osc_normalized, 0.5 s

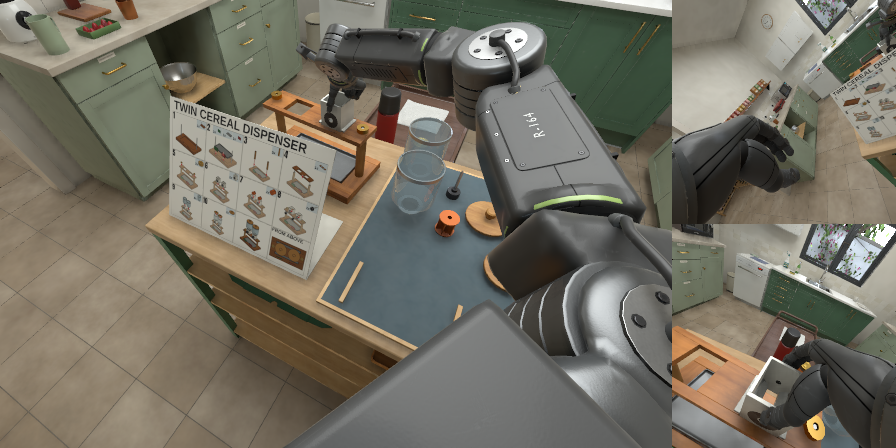R 702 -419 226, 29 11 -95, 39 -92 1, 54, tips 12 5 105, 20 72 105, 6 72 106, -9 36 47, -19 35 43. L 572 330 455, 36 -11 -93, -79 50 -36, 16, tips 13 -25 105, 20 -53 105, 5 -54 106, -8 -34 55, -18 -33 50. Base. Head -33 52. Camera 118 -40 634, 52 -33 -79, -54 -84 0

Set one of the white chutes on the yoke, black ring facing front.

[0.001, 0.000, -0.008, 0.000, 0.000, 0.000, -0.45, -0.014, -0.212, 0.033, 0.007, 0.120, 0.012, 0.004, 0.108, 0.016, 0.000, 0.000, 0.000, 0.000, 0.000, 0.000, -0.002, 0.000, 0.001, 0.000, 0.000, 0.000, 0.59, 0.000, 0.000, 0.000, 0.000, 0.000, 0.000, 0.000, 0.000, 0.000, 0.000, 0.000, 0.000, 0.000, 0.000, 0.000, 0.000, 0.000, 0.000, 0.000, 0.000]
